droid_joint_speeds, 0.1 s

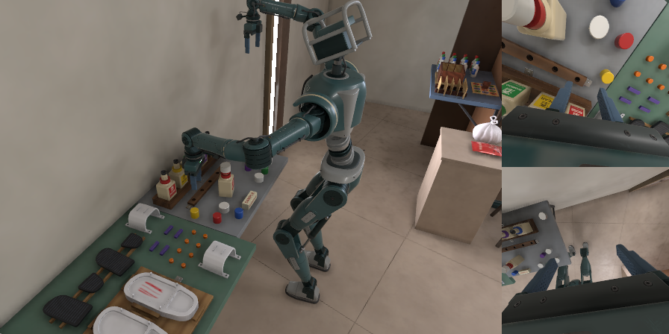R joints 141 27 -128 64 -47 102 -153, 505 -237 463, 0 0 -100, 0 -100 0, 110. L joints 93 77 -103 94 -90 80 31, 427 462 125, 1 0 -100, -25 97 0, 48. Torso joints 409. Base. Camera -225 1368 985, 34 -74 -58, -91 -42 1

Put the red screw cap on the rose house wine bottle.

[0.00, 0.00, 0.00, 0.00, 0.00, 0.00, 0.00, 0.00, -0.28, 0.70, -0.10, 0.52, -0.28, -0.34, 0.78, 0.57, 0.000, 0.000, 0.000, 0.00]
